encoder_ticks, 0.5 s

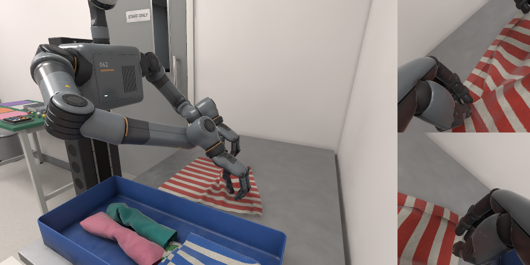R joints 59 39 -81 90 27 -60 82, 646 -46 860, 4 0 -100, 100 2 4, 9, tips 17 34 124, 25 60 125, 6 60 125, -14 60 121. L joints 13 39 -39 117 8 -74 54, 537 158 873, 3 0 -100, -100 -1 -3, 0, tips 16 -44 121, 24 -57 124, 6 -56 123, -13 -53 121. Torso joints 688. Base. Camera 834 -623 1260, -46 83 -32, 87 49 0
2720,2488,1129,3072,2358,1367,2984,9,17,34,124,25,60,125,6,60,125,-14,60,121,2195,2497,1604,3382,2144,1207,2657,0,16,-44,121,24,-57,124,6,-56,123,-13,-53,121,688,0,0,2048

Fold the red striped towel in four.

2695,2530,1119,3176,2321,1321,3031,28,17,25,123,26,68,125,6,67,124,-15,68,121,2194,2497,1603,3381,2142,1209,2658,0,19,-59,114,23,-46,120,6,-53,122,-13,-53,121,689,0,0,2048
